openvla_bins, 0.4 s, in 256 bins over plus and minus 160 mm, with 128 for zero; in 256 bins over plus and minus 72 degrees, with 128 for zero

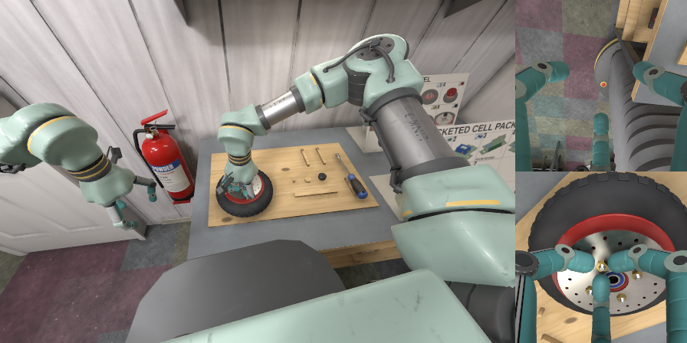R -47 62 588, 0 65 76, -51 -66 55, 15, tips 0 -16 133, 14 8 133, -14 8 132. L -315 95 463, 0 64 76, 70 -54 46, 70, tips 0 43 147, 37 -21 147, -37 -21 147. Base. Head -13 49. Camera 563, 0 -65 -76

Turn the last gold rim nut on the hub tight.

128 128 128 128 123 122 1 128 133 128 125 126 128 132 126 128 128 128 128 128 128 128 125 128 128 128 128 128 128 128 128 128 128 128 128 128 128
